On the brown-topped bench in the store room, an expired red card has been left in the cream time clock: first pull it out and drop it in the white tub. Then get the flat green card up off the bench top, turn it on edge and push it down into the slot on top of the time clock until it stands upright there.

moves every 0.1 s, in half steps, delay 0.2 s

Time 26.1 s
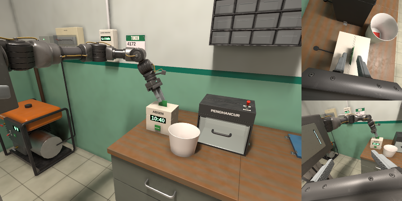C520 R432522315496526596599490506110e387539223 L520583480545586476452500412030e428517497

L489452507
L495472503
L498488500
hold
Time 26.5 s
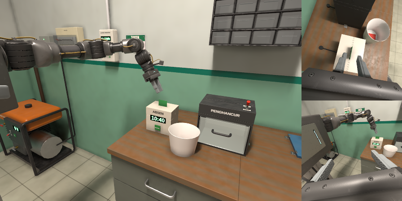C520 R432522315496526596599490506110e387539223 L517571481545586476452500412030e426514499

hold
hold
hold
hold
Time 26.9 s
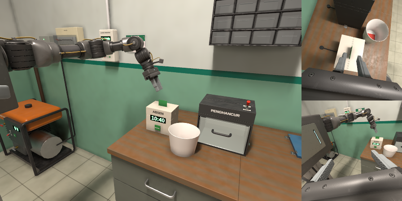C520 R432522315496526596599490506110e387539223 L517569482545586476452500412030e426514499

hold
hold
hold
hold
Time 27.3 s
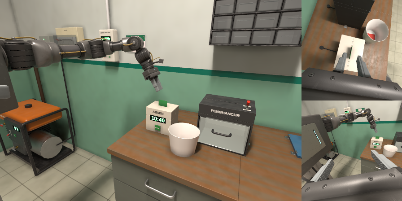C520 R432522315496526596599490506110e387539223 L517569482545586476452500412030e426514499

hold
hold
hold
hold
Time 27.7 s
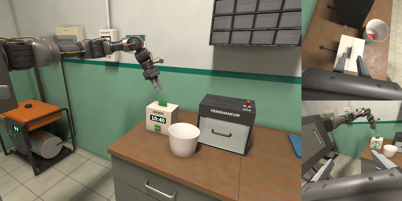C520 R432522315496526596599490506110e387539223 L517569482545586476452500412030e426514499

done
